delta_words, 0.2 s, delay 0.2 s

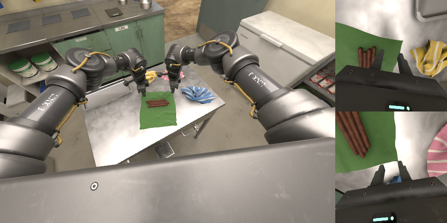R 32 632 543, -3 99 10, -13 -10 99, 37. L -163 637 518, -1 100 10, -13 -10 99, 38. Base. Head -7 60. Camera 1534, 0 87 50, 100 0 0

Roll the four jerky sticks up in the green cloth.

R left 8 down 5 away 6 tipright 1 L left 13 up 1 away 8 tipaway 0 B500500500
